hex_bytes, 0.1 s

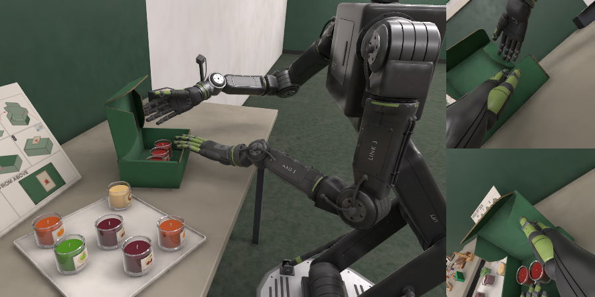R -150 308 954, -11 13 -98, -96 24 14, 30, tips 57 104 74, 27 142 98, 4 155 100, -17 145 97, -40 123 85. L -64 477 901, -56 80 24, 71 60 -37, 33, tips 55 -104 75, 26 -148 91, 5 -156 98, -18 -145 97, -41 -125 81. Base. Camera 1257, 1 42 91, 100 -2 0

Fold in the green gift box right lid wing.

80580B806800800800B3C800800800800800800800800800800800800800800800800800800800800800CE8800800800800800800800800800800800800800800800800800800
